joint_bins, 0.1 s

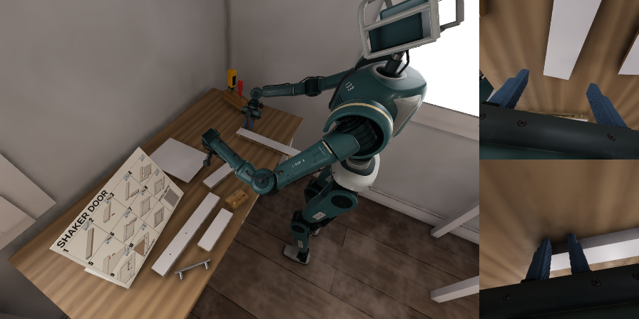R joints 50 12 -53 45 69 -70 -73, 564 -88 818, -1 42 -91, -100 -1 0, 24. L joints 44 38 -45 73 73 -88 -83, 508 249 891, -8 -33 -94, 97 -23 0, 85. Torso joints 491. Base. Camera 106 840 1719, 31 -58 -75, -87 -50 2

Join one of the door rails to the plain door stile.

128 128 128 128 128 128 128 56 126 127 127 125 127 131 126 198 128 128 128 128
